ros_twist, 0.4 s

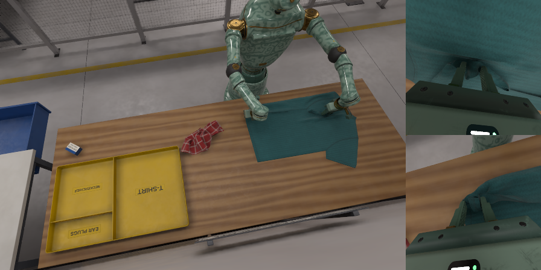R 580 -233 23, -54 1 -84, 0 100 0, 33. L 676 247 22, -16 -1 -99, 0 -100 1, 33. Base. Camera 1200 -617 1137, -42 5 -91, 18 98 -3

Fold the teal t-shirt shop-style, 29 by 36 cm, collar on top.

right_twist: {linear: {x: 0.037, y: 0.000, z: 0.058}, angular: {x: 0.01, y: -0.30, z: -0.01}}
right_gripper: {position: 0.033}
left_twist: {linear: {x: 0.002, y: 0.001, z: 0.065}, angular: {x: 0.01, y: -0.08, z: 0.00}}
left_gripper: {position: 0.033}
cmd_vel: {linear: {x: 0.000, y: 0.000}, angular: {z: 0.000}}
